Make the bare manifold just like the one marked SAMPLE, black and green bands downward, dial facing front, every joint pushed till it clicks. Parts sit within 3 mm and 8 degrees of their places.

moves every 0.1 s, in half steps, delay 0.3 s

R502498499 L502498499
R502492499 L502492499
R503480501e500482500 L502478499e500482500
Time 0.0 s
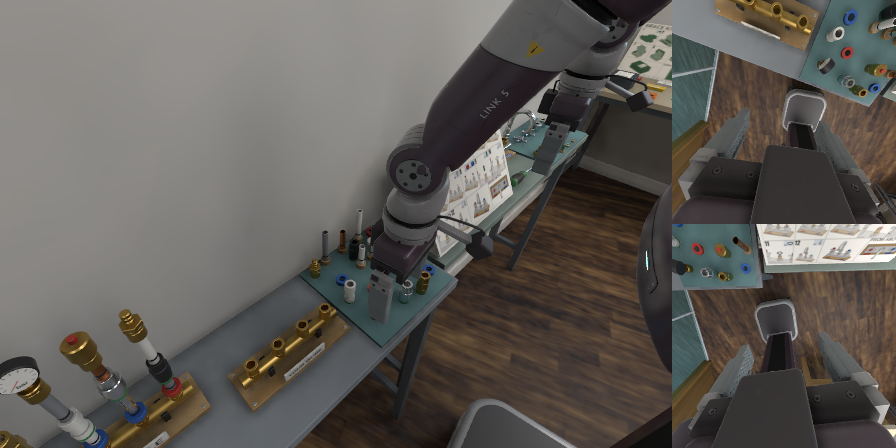C541 R600587399499600500560500580094e642477381 L522609335499600500560500580094e559495318

R504464499e500464500 L504462499e500464500
R503454498e498454501 L503454501e498456501
R502456499e497456502 L503458501e498458501
R503468501e495466503 L502468499e497468502
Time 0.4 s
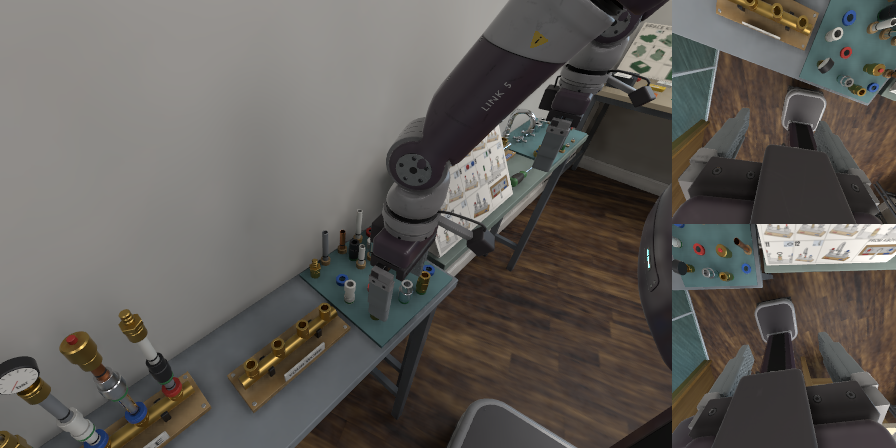C541 R600584399499600500560500580094e642476381 L522606334500600500560500580094e560494318

hold
hold
hold
hold
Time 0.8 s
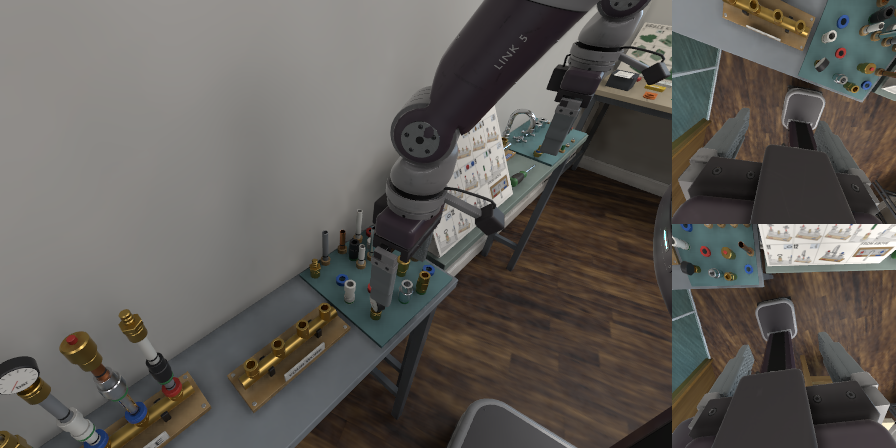C541 R600577399499600500560500580094e642467381 L522599335499600500560500580094e559485318

hold
B501501498
R502498499 B510506488
B523513472
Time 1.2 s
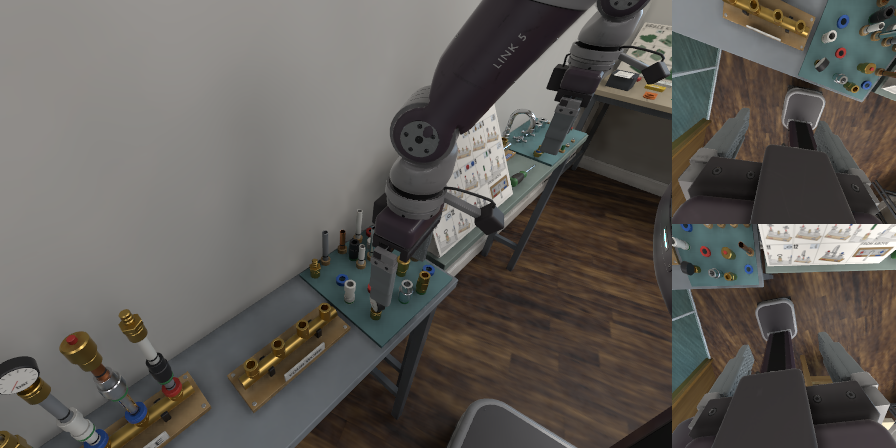C541 R600577399499600500560500580094e642467381 L522599335499600500560500580094e559485318

B535519458
B540522452
B537520456
B526514469
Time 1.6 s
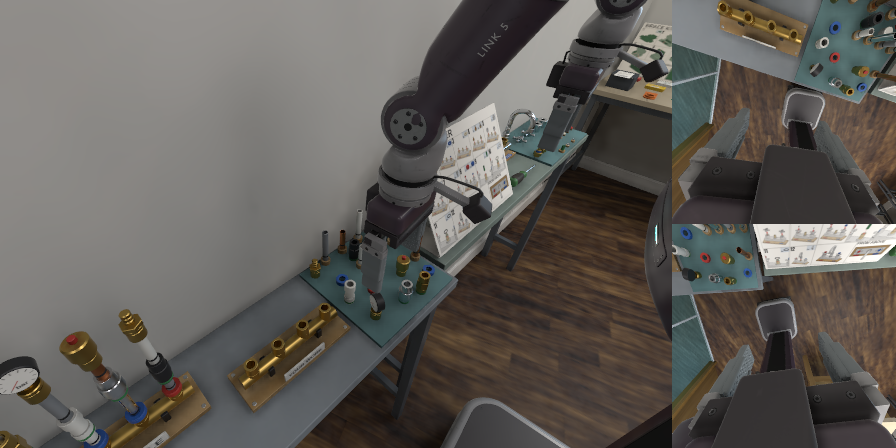C541 R599576402499600500564501577094e639467382 L518598341499600500564501577094e554485322

B512506486
hold
hold
hold
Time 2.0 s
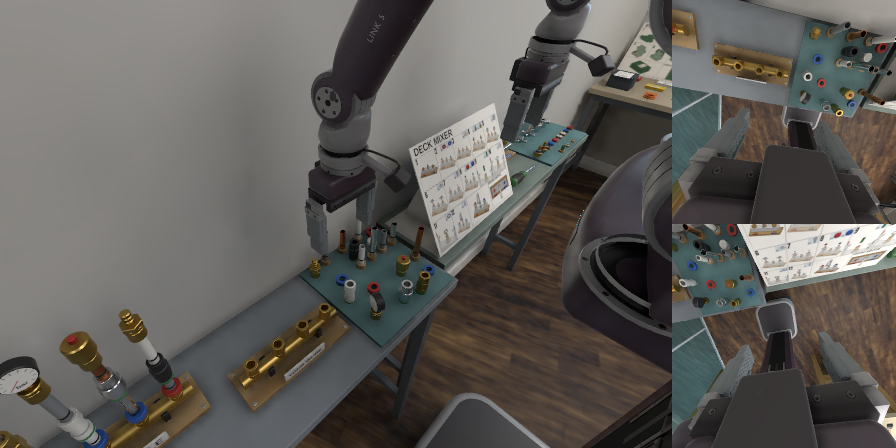C541 R588577411500600500572500569094e630467385 L501600359501600500572500570094e538485336

hold
hold
hold
hold
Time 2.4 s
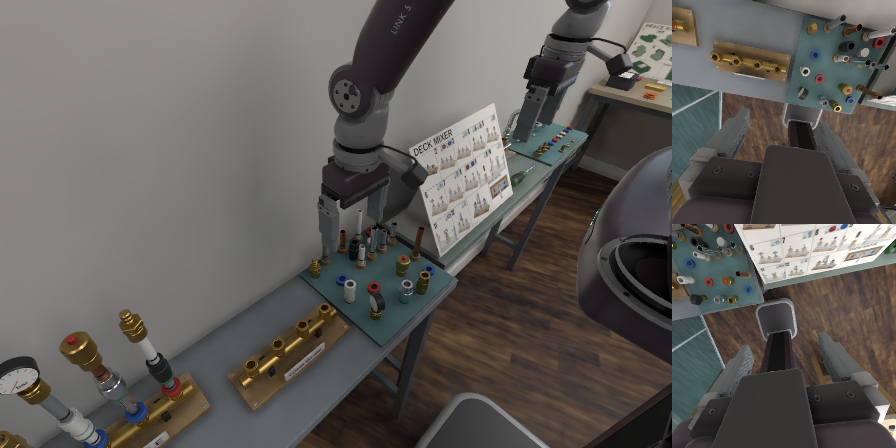C541 R593576409499600500572501569094e630467385 L505598358499600500572501569094e538485336

L509494496
hold
L504498499500500500460
L508502512500500500460
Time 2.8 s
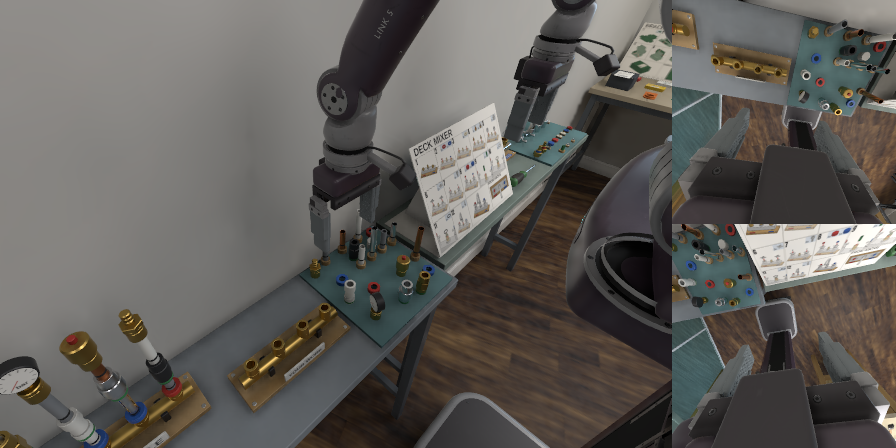C541 R590577410500600500572500569094e629467386 L503599359500600500572500569094e538485336

L518506527500500500460
L533528543500500500489
L546558556
L550580558
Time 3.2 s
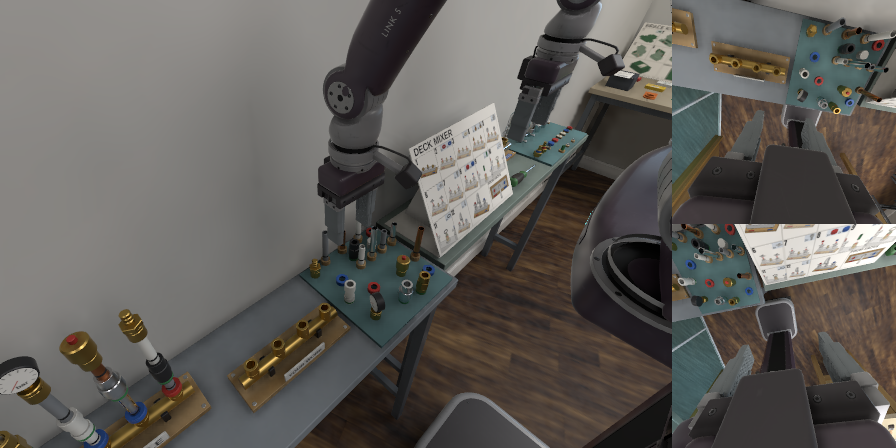C541 R591577410499600500572500569094e629467386 L505599360499600500572500570046e538485337

L543590555
L539596549
L535600542
L530604535
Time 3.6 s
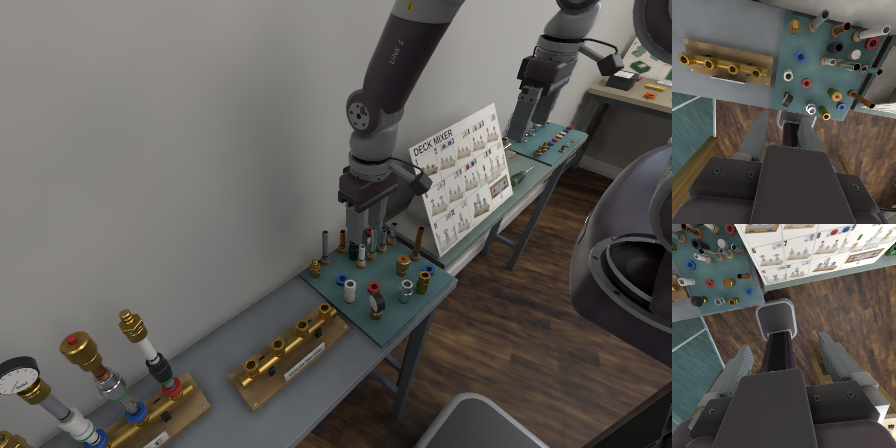C541 R591577410499600500572500569094e629467386 L513612371500600499572501570045e538492347

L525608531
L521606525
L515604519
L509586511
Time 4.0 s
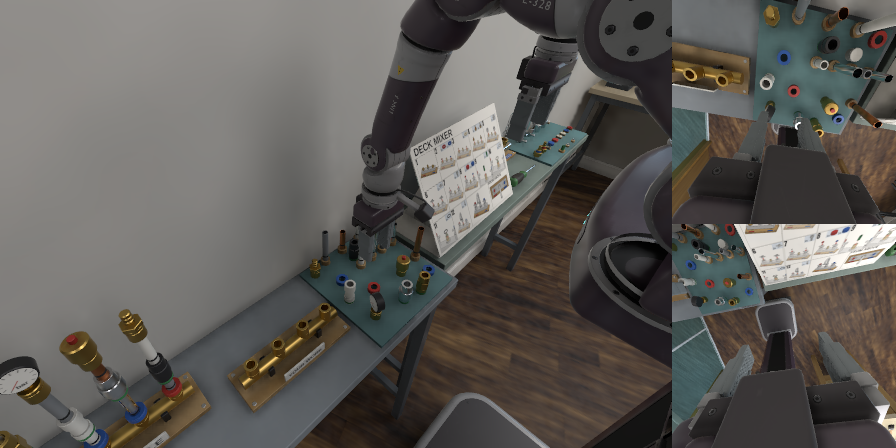C541 R591577410499600500572500569094e629467386 L520634380500600499572500570045e537509359

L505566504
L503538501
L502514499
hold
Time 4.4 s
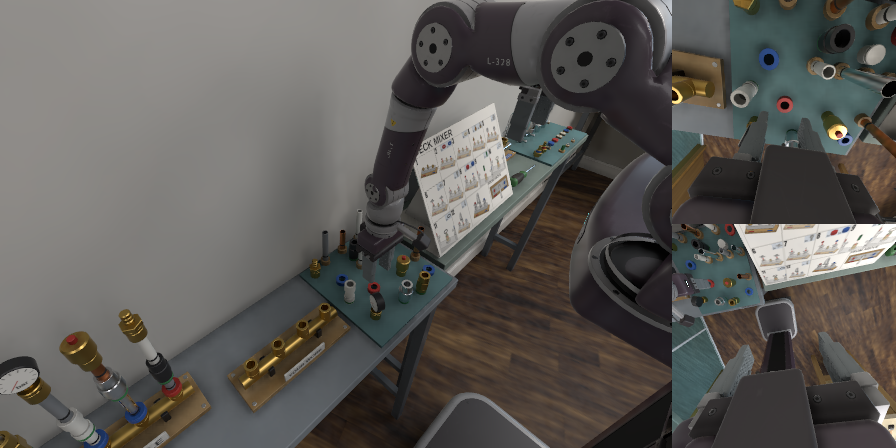C541 R591577410499600500572500569094e629467385 L522654384500600499572500570045e536528366

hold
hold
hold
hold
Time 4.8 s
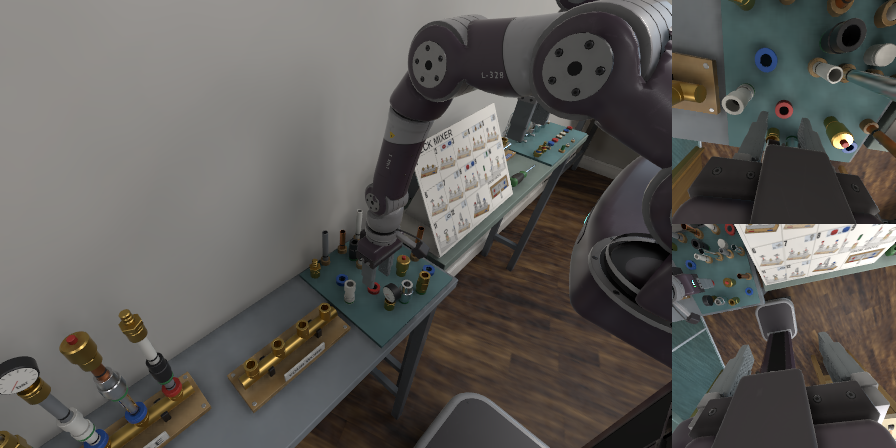C541 R591577410499600500572500569094e629467385 L522657384500600500572500569045e536533367

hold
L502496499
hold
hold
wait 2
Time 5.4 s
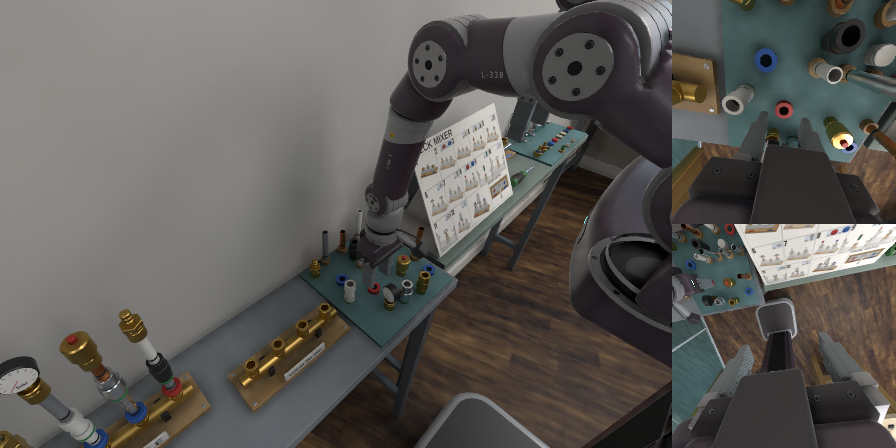C541 R591577410499600500572500569094e629467386 L522657384500600500572500570045e536533367

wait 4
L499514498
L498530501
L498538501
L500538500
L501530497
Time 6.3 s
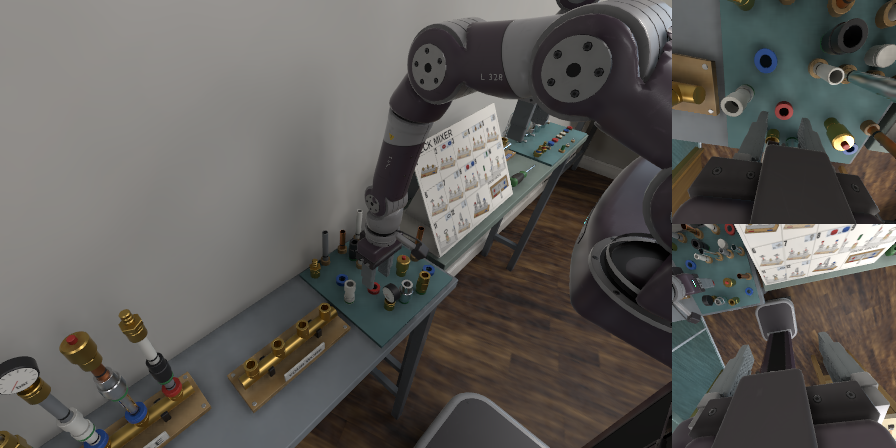C541 R591577410499600500572500569094e629467386 L522659384500600500572500569045e535534367

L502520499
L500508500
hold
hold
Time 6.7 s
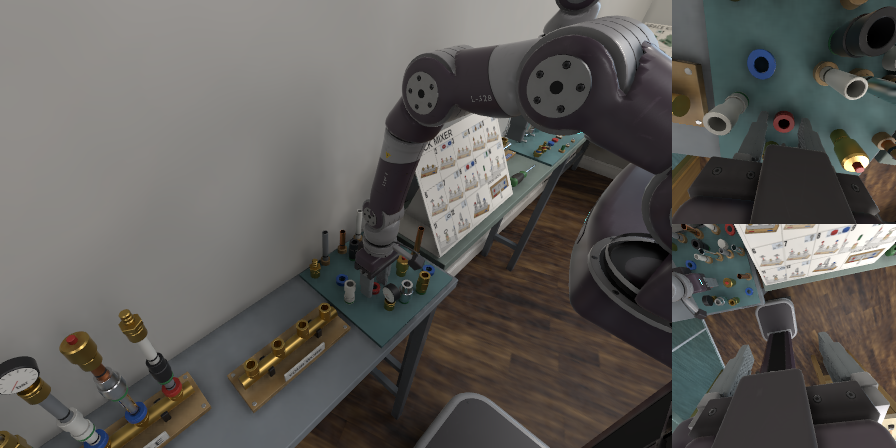C541 R591577410499600500572500569094e629467386 L522666384500600500572500569045e535542367

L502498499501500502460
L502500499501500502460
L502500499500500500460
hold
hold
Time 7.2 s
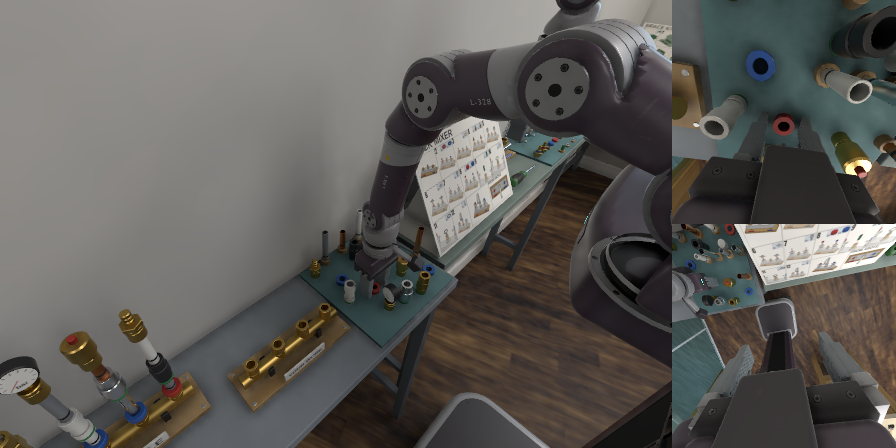C541 R591577410499600500572500569094e629467386 L522667384499600501572500569040e535543367

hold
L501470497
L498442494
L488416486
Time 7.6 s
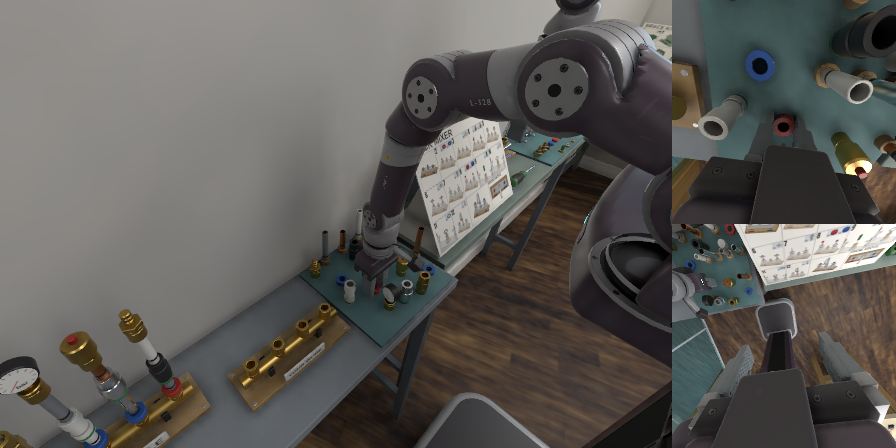C541 R591577410499600500572500569094e629467386 L522667384500600500572500569029e535543368

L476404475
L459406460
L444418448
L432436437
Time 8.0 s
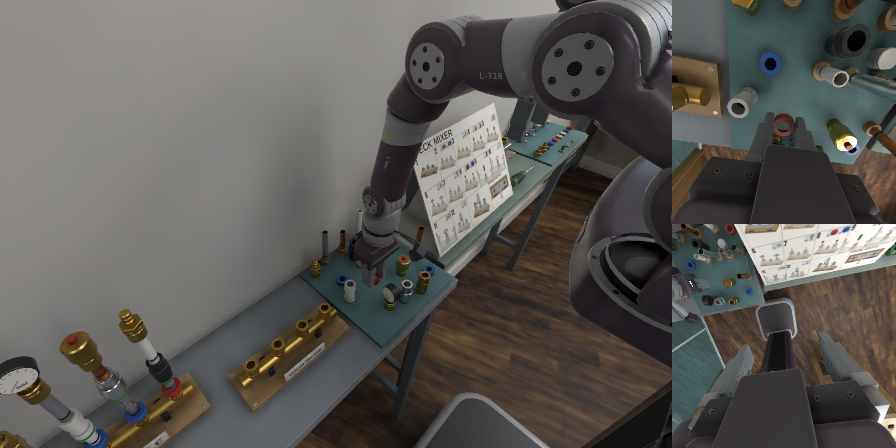C541 R591577410499600500572500569094e629467386 L520655383499600501572500569029e535533366

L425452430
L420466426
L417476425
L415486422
